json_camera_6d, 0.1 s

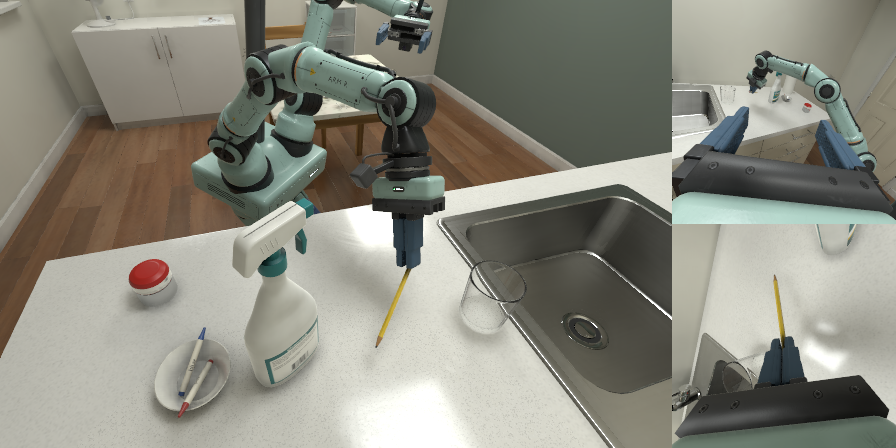R 111 52 515, 6 98 19, -75 -8 65, 6. L 156 -441 816, -36 66 -66, -93 -30 20, 94. Camera 487, 1 -75 -66
{"right": {"position": [0.111, 0.052, 0.515], "rotation": [-0.655, 0.181, -0.733, -0.753, -0.085, 0.652], "gripper": 0.006}, "left": {"position": [0.156, -0.441, 0.816], "rotation": [0.061, -0.684, -0.726, -0.932, -0.300, 0.204], "gripper": 0.094}}

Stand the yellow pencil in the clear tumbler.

{"right": {"position": [0.135, 0.015, 0.513], "rotation": [-0.765, 0.290, -0.575, -0.615, -0.063, 0.786], "gripper": 0.000}, "left": {"position": [0.156, -0.441, 0.816], "rotation": [0.062, -0.684, -0.726, -0.932, -0.300, 0.204], "gripper": 0.094}}
